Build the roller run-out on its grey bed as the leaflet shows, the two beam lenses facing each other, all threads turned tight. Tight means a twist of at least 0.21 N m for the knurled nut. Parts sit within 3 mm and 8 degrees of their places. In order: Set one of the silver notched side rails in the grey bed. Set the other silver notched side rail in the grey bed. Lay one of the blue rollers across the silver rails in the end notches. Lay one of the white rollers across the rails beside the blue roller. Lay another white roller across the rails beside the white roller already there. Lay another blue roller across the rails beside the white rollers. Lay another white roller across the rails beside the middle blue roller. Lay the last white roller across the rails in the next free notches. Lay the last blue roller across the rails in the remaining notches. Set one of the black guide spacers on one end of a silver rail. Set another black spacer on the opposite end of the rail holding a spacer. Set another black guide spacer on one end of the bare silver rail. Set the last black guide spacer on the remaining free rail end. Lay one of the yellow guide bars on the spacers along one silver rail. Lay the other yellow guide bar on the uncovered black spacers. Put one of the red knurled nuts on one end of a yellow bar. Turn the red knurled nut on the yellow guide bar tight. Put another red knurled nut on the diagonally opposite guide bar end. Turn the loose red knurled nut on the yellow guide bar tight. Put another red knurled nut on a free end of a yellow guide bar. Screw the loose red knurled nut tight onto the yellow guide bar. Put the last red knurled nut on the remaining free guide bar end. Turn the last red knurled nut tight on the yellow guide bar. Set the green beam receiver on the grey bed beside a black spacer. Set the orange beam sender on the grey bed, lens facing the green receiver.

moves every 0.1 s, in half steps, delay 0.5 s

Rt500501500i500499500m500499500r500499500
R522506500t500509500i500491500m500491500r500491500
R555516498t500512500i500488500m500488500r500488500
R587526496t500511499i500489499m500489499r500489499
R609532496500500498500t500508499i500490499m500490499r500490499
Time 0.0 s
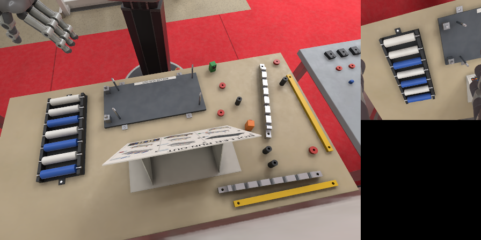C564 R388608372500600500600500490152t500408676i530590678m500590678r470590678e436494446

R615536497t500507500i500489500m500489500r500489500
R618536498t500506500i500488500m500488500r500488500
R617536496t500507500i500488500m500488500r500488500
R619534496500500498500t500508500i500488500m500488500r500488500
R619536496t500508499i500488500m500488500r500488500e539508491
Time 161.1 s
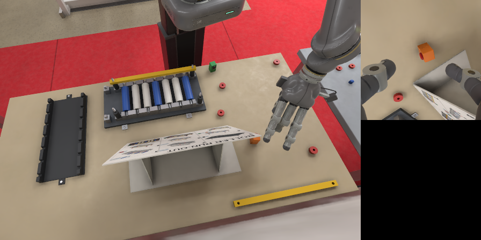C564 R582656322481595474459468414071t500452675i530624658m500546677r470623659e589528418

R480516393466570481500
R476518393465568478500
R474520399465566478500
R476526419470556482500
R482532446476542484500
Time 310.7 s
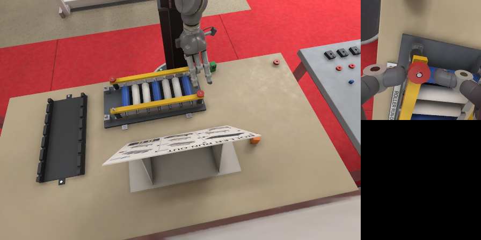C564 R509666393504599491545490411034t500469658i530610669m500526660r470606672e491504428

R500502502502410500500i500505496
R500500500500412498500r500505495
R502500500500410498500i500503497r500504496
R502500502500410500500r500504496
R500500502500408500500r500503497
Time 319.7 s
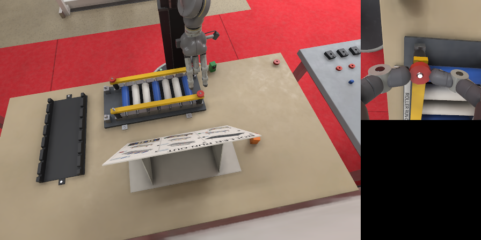C564 R509667394501600497512497401023t500475658i530601673m500521660r470603673e495505427

Rm500496498r500498501
Rr500498500
R500500500t500502499m500498499r500499500
R500498500500494500500t500499500m500501500r500501500
R500498498498460502500t500498500m500502500
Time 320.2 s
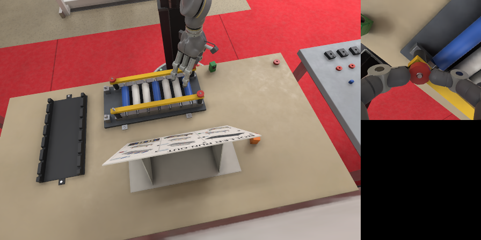C564 R509666394499600498440497420023t500474658i530594676m500521660r470597675e503504428

R500498498492416504500t500497500m500503500r500501500
R500498500490392504500t500497500m500504500
R500498502492388502500i500502499m500504500r500502499
R500500500494394500500t500498500r500502499
R500500500498398498500t500500499i500513494r500512493
R500500500500402500500t500501500i500520489r500517490e410512491
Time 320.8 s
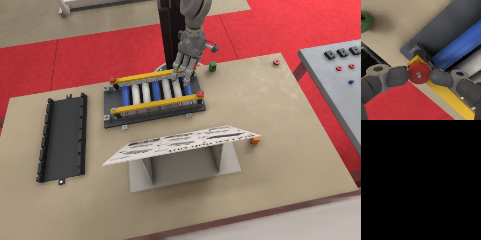C564 R509666393498600496451496413026t500472658i530594676m500522660r470596676e503504428

R500500500500404500500r500516490
R502500500502404498500i500515489r500516489
R502500500502404498500i500511491r500511491
R500500500500406500500i500509493r500508493
R500502502500406500500
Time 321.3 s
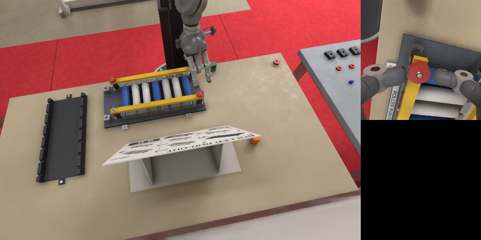C564 R509666393505599491549489413033t500469658i530598674m500526660r470600674e492504428

R502502502500408500500
R500500500500408500500r500501499e446534490
R500500502500406500500
R500500502500406500500
R500500502502404500500
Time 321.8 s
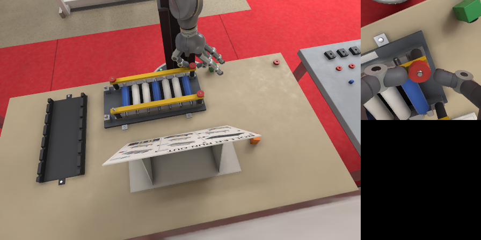C564 R510666394510599499599490488033t500470658i530622659m500526660r470622659e468510426

R500502500500400500500
R500502500492396502500
R500502504488408504500
R502502502490448502500
hold
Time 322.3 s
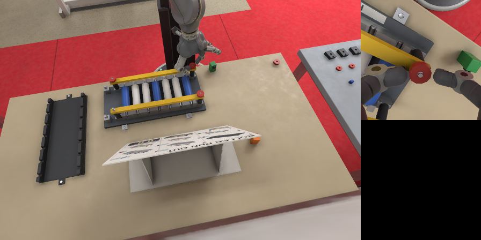C564 R510666394507599507570490570033t500470658i530624657m500526660r470624657e456518423

R498500500500500500500
hold
hold
R500502498498504500500t500506500m500495500
R498502498498508500500t500501500m500499500
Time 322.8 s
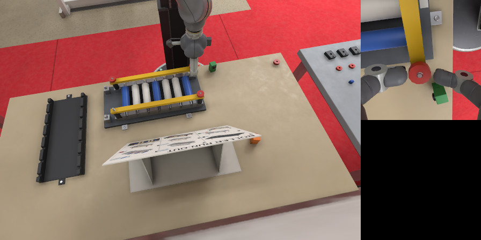C564 R510667395500600504496496600033t500470658i530624657m500526660r470624657e457519421

R500502500498510500500t500504498i500498502m500494498r500498502
R500500502500516500500t500508496i500493506m500487494r500495505
R500500502500550500500t500514493i500493506m500479489r500493506e546474504
R500500498500584500500t500514494i500492506m500480490r500492506e584454507
R502498498500576502500t500514494i500492506m500480490r500492506
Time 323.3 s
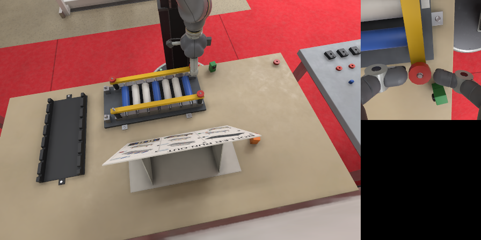C564 R509667394500600504497496600031t500471658i530624657m500525660r470624657e457519421

R502498498500552500500t500514494i500492506r500492506
R500498498500538498500i500492505r500492505
R500498498500534500500i500492505r500492505
R502500500500534502500i500492505m500479489r500492505
R502500498500534500500i500492504r500492505
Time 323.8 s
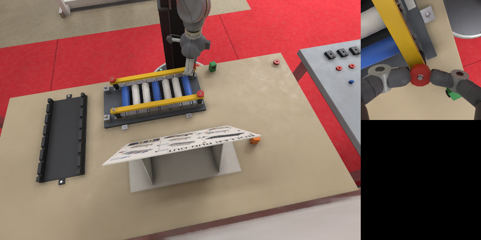C564 R509667394501600503535497593022t500475656i530617663m500521658r470617663e467514422

R502498498500534500500r500492504
R502500498500534500500
R502500498500534500500i500495502r500497501
R502498498500536500500r500496501
R502500498500536500500
